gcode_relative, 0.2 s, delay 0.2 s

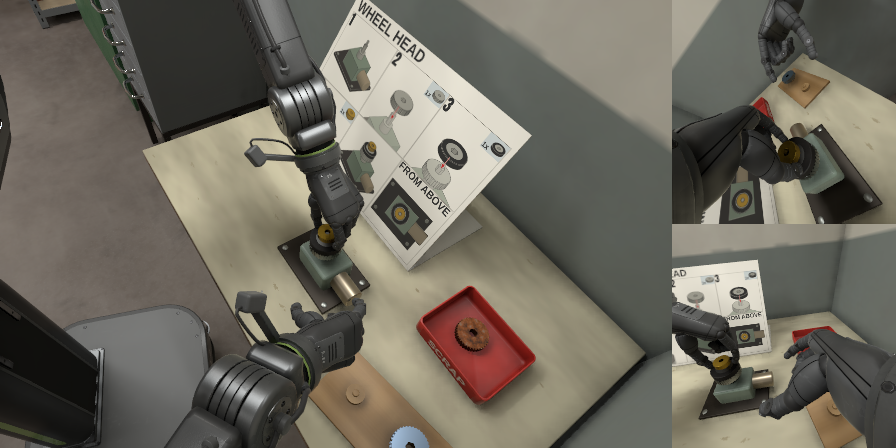R 465 -169 943, 9 70 -71, 99 -13 0, 45, tips 12 -1 105, 13 79 105, 5 36 62, -9 34 55, -18 33 50. L 499 -41 913, 1 0 -100, -38 92 0, 20, tips 13 -16 104, 13 -62 105, 6 -36 61, -8 -35 52, -18 -33 48. Base. Camera 374 -377 1458, 21 53 -82, 96 -25 9

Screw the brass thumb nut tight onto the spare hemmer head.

T1 G91 G1 X0.1 Y0.5 Z0.0
T2 G91 G1 X1.7 Y0.1 Z0.6 A-0.1 B-0.6 C19.4 S20.0
T2 M100 (ring) 0.0 -0.1 0.9
T2 M100 (little) -0.1 0.2 1.0
